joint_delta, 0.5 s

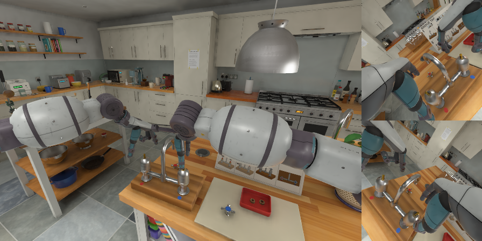R joints 104 8 -84 95 -126 83 -109, 681 245 226, 0 0 -100, 96 29 0, 66, tips 21 15 153, 30 101 154, 5 101 155. L joints 97 77 -76 105 84 -59 10, 688 442 224, 0 0 -100, -94 33 0, 85, tips 22 14 152, 22 -130 153, 9 -54 93. Torso joints 525. Base. Head 23 22. Camera 167 36 617, 85 36 -38, 39 -92 0

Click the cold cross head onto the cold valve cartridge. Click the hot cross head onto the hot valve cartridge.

R500500500500500500500520t500472498i491528498m503454441 L500500500500500500500501t500500500i500500500m500500500 B500500500 E499500
